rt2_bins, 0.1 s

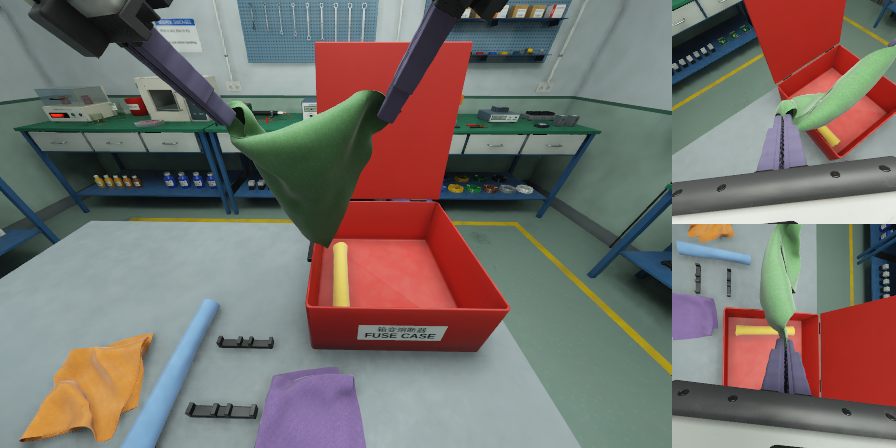R 497 -72 1263, 33 32 -89, 94 -16 29, 2. L 509 164 1255, 57 -32 -75, -50 -87 -1, 2. Base. Head 0 36. Camera 158 0 1316, 81 0 -59, 0 -100 0

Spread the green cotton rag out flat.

0 128 120 133 115 125 127 255 128 121 120 124 127 120 248 128 128 128 128 128
